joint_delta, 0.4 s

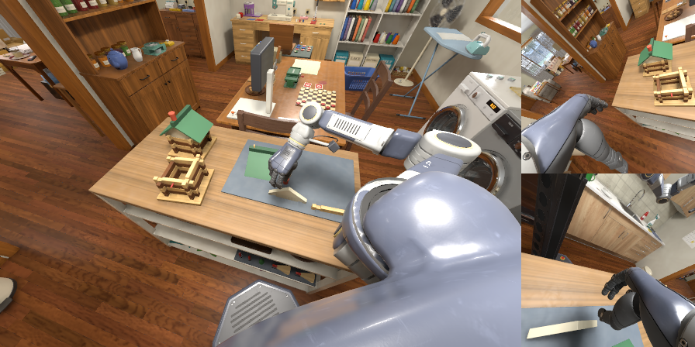R joints 73 82 -95 90 123 -85 -93, 381 -273 149, -1 6 -100, -28 96 6, 23, tips 15 27 125, 24 65 125, 6 66 126, -10 41 65, -22 39 60. L joints 61 95 -42 97 79 -107 30, 465 305 428, 0 0 -100, -100 0 0, 96, tips 15 12 123, 21 -106 124, 4 -106 125, -13 -107 122, -28 -104 102. Torso joints 631. Base. Head -28 51. Camera 100 -36 646, 55 -30 -78, -47 -88 0

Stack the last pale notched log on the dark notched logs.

R579512472475479348276499t500500500i500500500m500501500r500500499l500500500 L500500500499500500500500 B500500500 E501500
